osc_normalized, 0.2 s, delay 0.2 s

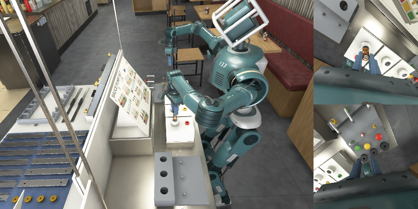R 363 -319 262, 0 0 -100, -34 -94 0, 27. L 367 161 221, -1 0 -100, 39 -92 0, 19. Base. Camera 418 992 913, 4 -79 -61, -100 0 -6

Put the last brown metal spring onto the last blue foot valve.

[0.000, 0.000, 0.000, 0.000, 0.000, 0.000, 0.51, 0.001, -0.001, -0.064, 0.000, 0.000, 0.000, 0.99, 0.000, 0.000, 0.000]
